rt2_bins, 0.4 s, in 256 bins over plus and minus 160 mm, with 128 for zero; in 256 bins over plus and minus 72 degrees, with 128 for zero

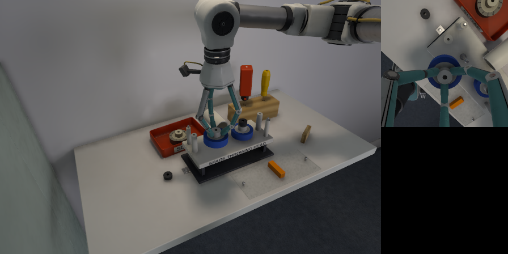R 409 -346 164, 0 0 -100, -44 -90 0, 21, tips 0 -17 198, 15 9 199, -15 8 199. Base. Camera 260 207 586, 31 -75 -58, -94 -35 -4

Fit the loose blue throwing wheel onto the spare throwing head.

0 138 102 122 128 128 140 246 128 128 128 128 128 128 128 128 128 128 128 128
